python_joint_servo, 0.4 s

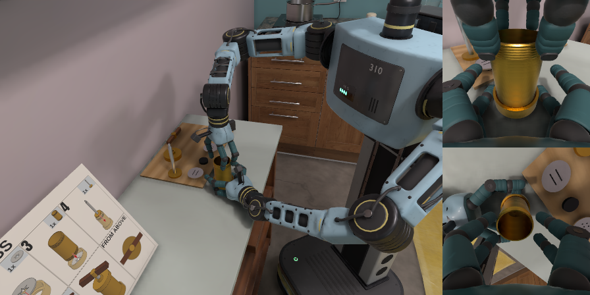R joints 82 51 -93 111 82 -83 141, 438 -184 104, -1 0 -100, 17 -99 0, 54, tips 19 -35 131, 19 35 131, -19 35 131, -19 -35 131. L joints 50 13 -97 70 18 19 124, 438 -183 32, 17 -97 -17, -98 -18 0, 95, tips 19 55 131, 19 -56 131, -19 -38 134, -19 38 133. Torso joints 708. Base. Camera 672 512 694, -26 -76 -60, -93 36 -6
right.servo_j([1.425, 0.886, -1.622, 1.930, 1.428, -1.454, 2.456])
right.gripper.move(0.054)
right.move_thumb(0.019, -0.035, 0.131)
right.move_index(0.019, 0.035, 0.131)
right.move_middle(-0.019, 0.035, 0.131)
right.move_ring(-0.019, -0.035, 0.131)
left.servo_j([0.869, 0.226, -1.692, 1.227, 0.306, 0.338, 2.163])
left.gripper.move(0.095)
left.move_thumb(0.019, 0.055, 0.131)
left.move_index(0.019, -0.056, 0.131)
left.move_middle(-0.019, -0.038, 0.134)
left.move_ring(-0.019, 0.038, 0.133)
torso.move(0.708)
base.move(0.000, 0.000, 0.000)

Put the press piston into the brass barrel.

right.servo_j([1.532, 0.904, -1.519, 1.763, 1.553, -1.597, 2.257])
left.servo_j([0.869, 0.227, -1.692, 1.227, 0.306, 0.337, 2.163])
left.move_thumb(0.019, 0.056, 0.131)
left.move_middle(-0.019, -0.018, 0.131)
left.move_ring(-0.019, 0.019, 0.131)
